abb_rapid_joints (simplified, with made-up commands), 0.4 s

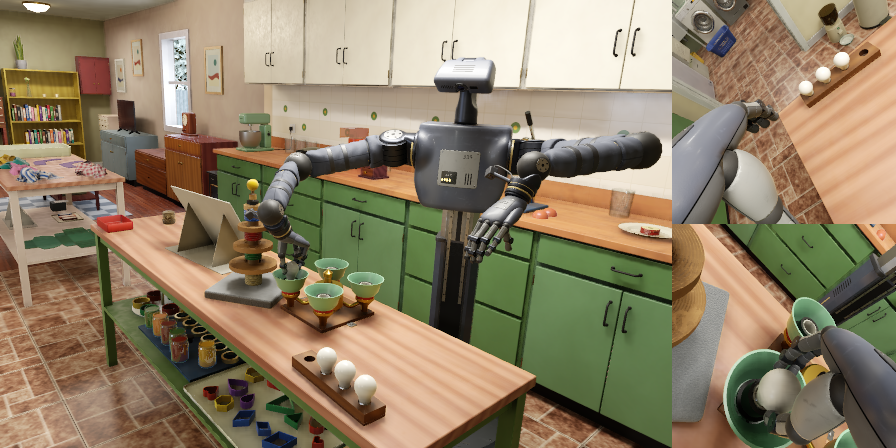R joints 66 62 -82 76 -79 107 32, 417 -437 139, -1 -1 -100, -96 29 0, 41, tips 13 18 124, 24 73 125, 7 74 125, -10 42 56, -22 42 51. L joints 107 47 -107 104 83 -48 28, 573 142 317, 0 0 -100, -83 56 0, 96, tips 15 22 117, 21 -116 118, 4 -117 119, -12 -117 116, -28 -112 97. Torso joints 747. Base. Camera 1722 190 663, -91 -34 -26, -36 93 3
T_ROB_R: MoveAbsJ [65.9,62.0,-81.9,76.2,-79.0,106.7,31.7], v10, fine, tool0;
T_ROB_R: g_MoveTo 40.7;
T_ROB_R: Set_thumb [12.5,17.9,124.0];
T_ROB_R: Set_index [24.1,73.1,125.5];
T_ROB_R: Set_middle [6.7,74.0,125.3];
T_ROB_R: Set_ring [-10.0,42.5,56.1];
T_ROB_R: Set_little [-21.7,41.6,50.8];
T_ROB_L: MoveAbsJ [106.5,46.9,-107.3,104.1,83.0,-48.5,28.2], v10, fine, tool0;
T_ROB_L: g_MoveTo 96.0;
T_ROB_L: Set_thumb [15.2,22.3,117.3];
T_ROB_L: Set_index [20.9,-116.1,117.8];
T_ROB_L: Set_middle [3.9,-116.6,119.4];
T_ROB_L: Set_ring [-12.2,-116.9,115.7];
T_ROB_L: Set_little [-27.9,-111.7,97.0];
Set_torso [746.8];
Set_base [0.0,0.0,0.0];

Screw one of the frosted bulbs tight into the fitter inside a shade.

T_ROB_R: MoveAbsJ [65.0,64.9,-81.1,74.2,-70.3,100.1,44.7], v30, fine, tool0;
T_ROB_R: g_MoveTo 42.4;
T_ROB_R: Set_thumb [13.0,16.2,123.9];
T_ROB_R: Set_index [23.9,74.6,125.6];
T_ROB_R: Set_middle [6.5,75.4,125.5];
T_ROB_R: Set_ring [-10.5,42.0,56.6];
T_ROB_R: Set_little [-21.0,40.8,51.5];
T_ROB_L: MoveAbsJ [106.5,47.0,-107.3,104.0,83.1,-48.4,28.0], v10, fine, tool0;
T_ROB_L: Set_thumb [15.9,22.3,116.9];
T_ROB_L: Set_index [20.9,-116.5,118.0];
T_ROB_L: Set_middle [3.9,-116.6,119.3];
T_ROB_L: Set_little [-28.4,-113.3,95.2];
